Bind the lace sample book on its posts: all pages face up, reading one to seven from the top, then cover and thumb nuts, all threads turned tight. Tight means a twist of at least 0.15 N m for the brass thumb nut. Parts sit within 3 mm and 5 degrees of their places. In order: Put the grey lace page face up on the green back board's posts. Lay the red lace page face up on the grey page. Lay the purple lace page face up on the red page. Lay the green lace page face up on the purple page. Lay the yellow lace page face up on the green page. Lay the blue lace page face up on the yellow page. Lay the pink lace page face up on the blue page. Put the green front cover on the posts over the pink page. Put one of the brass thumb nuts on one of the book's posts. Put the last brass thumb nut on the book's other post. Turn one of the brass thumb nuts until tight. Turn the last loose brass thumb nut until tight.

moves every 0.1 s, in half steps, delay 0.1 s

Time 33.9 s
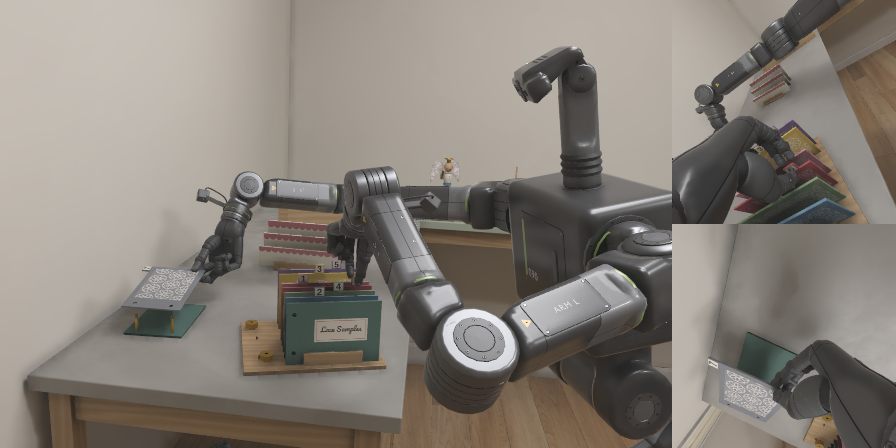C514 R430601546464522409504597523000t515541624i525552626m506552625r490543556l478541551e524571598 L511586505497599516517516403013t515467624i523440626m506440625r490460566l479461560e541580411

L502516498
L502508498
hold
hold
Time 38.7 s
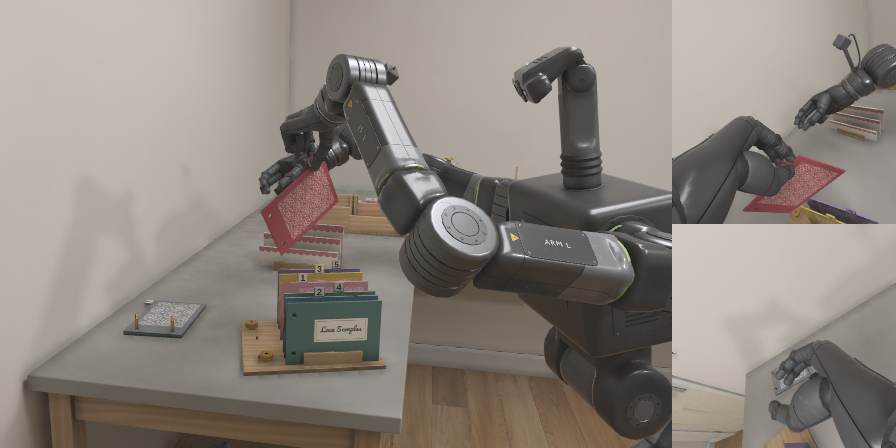C514 R473549553465531412411518541028t515525624i523568625m506568625r490541566l478539559e567559635 L485534518498589546582527450000t515459623i524448625m505447624r490458556l478459551e535546427

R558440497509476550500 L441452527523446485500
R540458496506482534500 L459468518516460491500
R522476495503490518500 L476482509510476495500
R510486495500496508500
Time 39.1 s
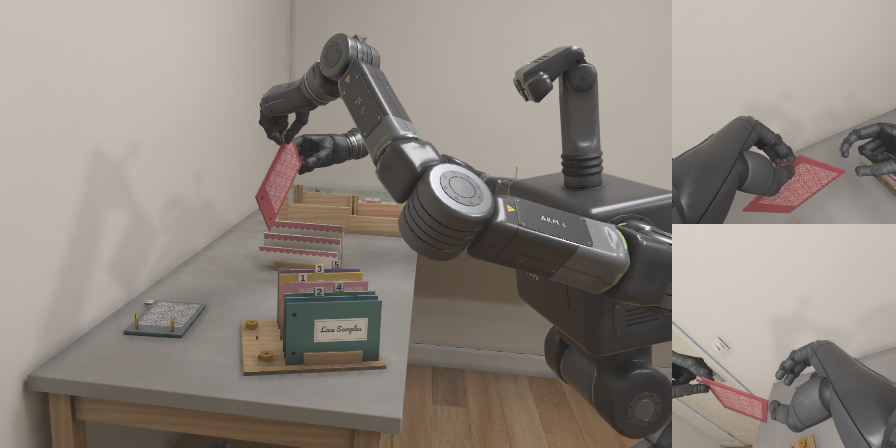C514 R482540553469527409405491529028t515525624i523568625m506568625r490541566l478539559e575559637 L475526523490583555595524480000t515459623i524448625m505447624r490458556l478459551e535540435

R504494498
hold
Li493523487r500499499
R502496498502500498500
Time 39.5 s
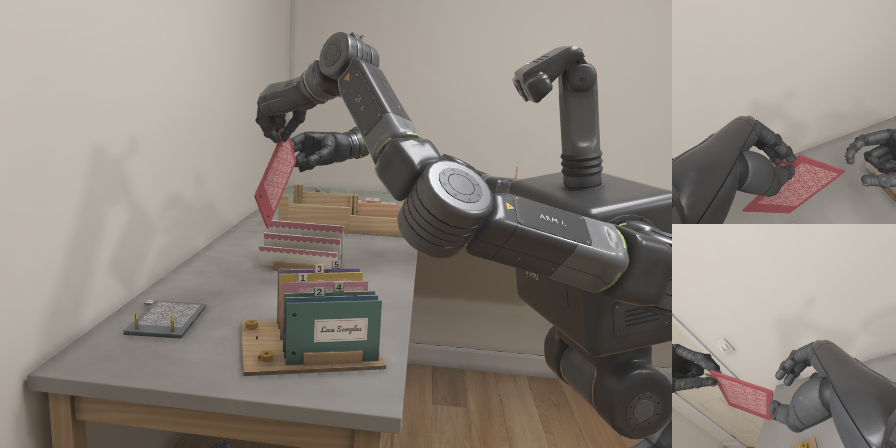C514 R482540553469526409405490529028t515525624i523568625m506568625r490541566l478539559e576559638 L474526523490583555595524481000t515459623i524448625m505447624r490458556l478459551e535539435

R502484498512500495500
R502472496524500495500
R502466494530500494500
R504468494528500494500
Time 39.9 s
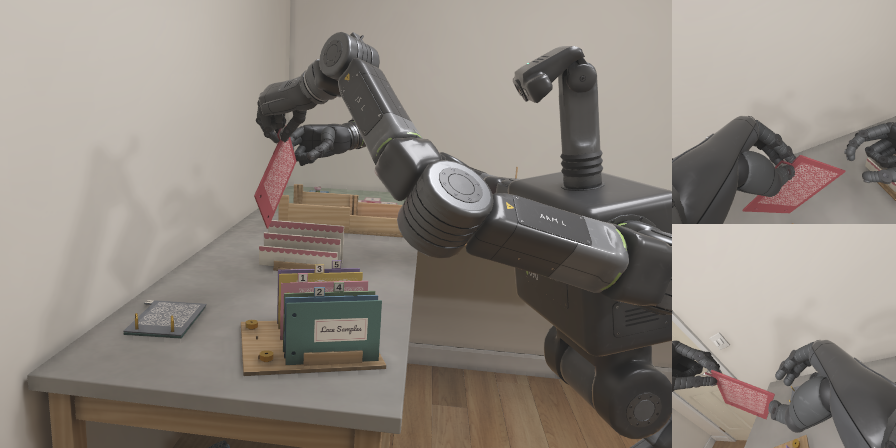C514 R482536553470540413405490528028t515525624i523568625m506568625r490541566l478539559e570558636 L474526523490583555595524481000t515459623i524448625m505448624r490457556l478459551e535540435

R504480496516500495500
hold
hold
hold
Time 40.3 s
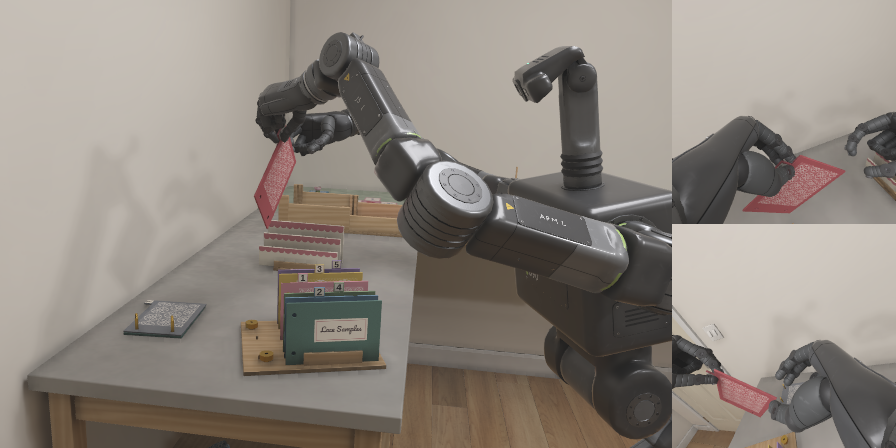C514 R482534553471546416404490527028t515525624i523568625m506568625r490541566l478539559e567556635 L474526523490583555595524481000t515459623i524448625m505448624r490457556l478459551e535540435

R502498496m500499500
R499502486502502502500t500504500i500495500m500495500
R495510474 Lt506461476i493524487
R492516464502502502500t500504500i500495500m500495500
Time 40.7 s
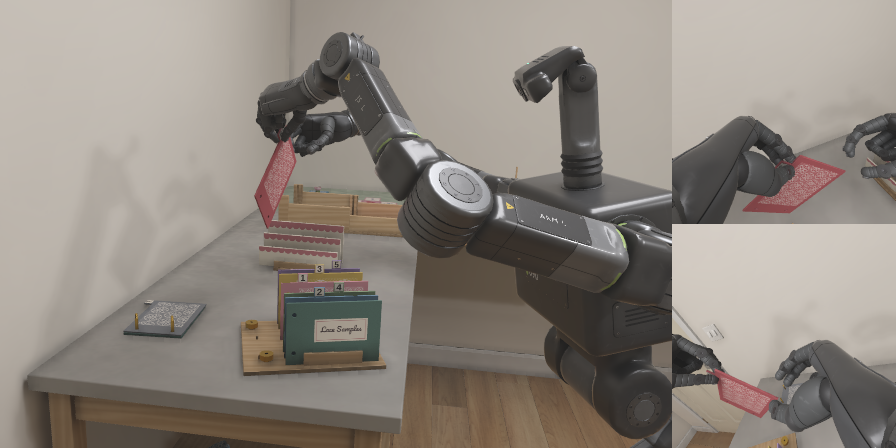C514 R481535551470547417405489528021t515528624i523565625m506564625r490541566l478539559e565556634 L474526523490583555595524481000t515459623i524448625m505448624r490457556l478459551e535540435

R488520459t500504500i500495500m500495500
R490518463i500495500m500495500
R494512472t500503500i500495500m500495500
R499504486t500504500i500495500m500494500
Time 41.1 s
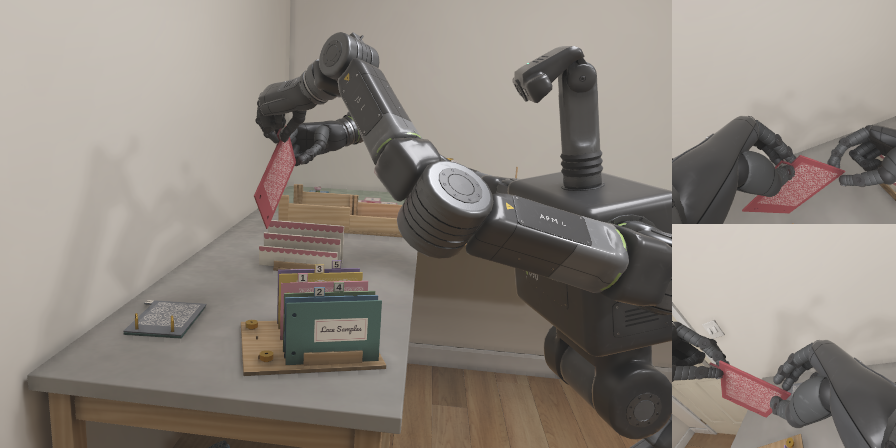C514 R479539544470547417405488528012t515532624i523559626m506558626r490541566l478539559e560556632 L474526523490583555595524481000t515459623i524448625m505448624r490457556l478459551e535540435

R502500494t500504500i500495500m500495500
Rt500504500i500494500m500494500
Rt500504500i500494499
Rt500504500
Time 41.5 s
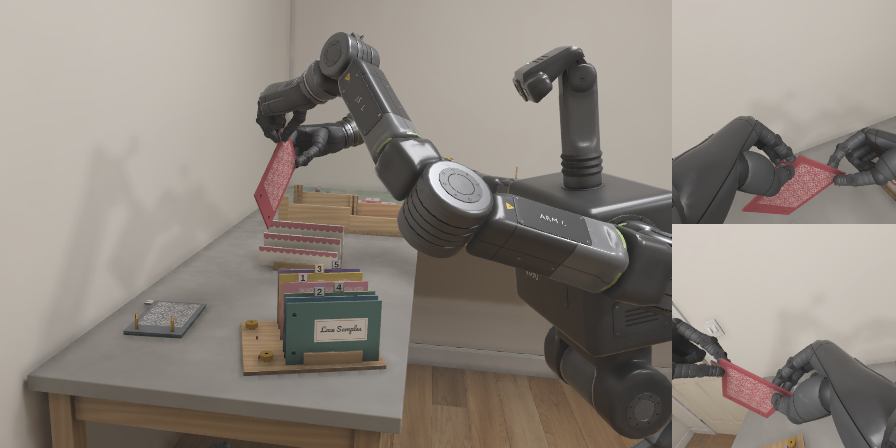C514 R479540543470547417405488528002t515536624i524553626m506552626r490541566l478539559e560556632 L474526523490583555595524481000t515459623i524448625m505447624r490457556l478459551e535539435

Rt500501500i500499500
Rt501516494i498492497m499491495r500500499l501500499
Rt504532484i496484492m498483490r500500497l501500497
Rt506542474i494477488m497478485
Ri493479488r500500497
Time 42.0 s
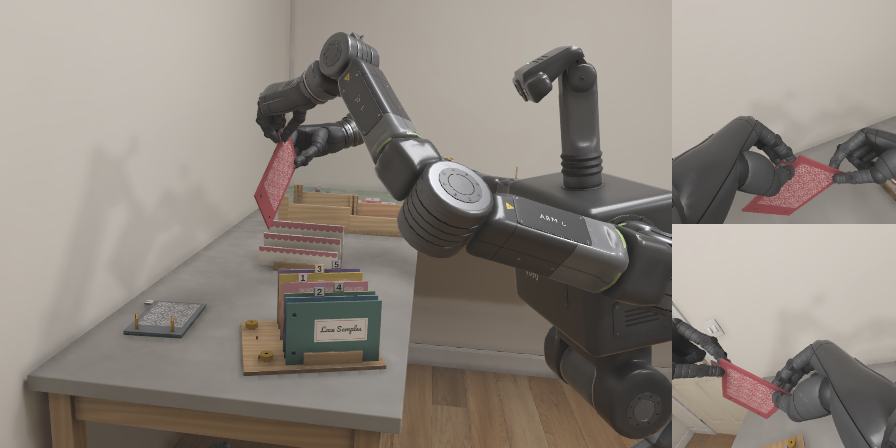C514 R479540543470547417405488528000t516539624i526551625m506550625r490541564l479539558e560556632 L474526523490583555595524481000t515459623i524448625m505447624r490457556l478459551e535539435

Rt506542474i491479489m497479486r500500497l501501497
Rt506541475i493478488 Lt502478490i496513494m500510494
Rr500500497 Lt499500500i500501500m500501500
Rr500500497l500500498 Lt500501500i500499500m500499500
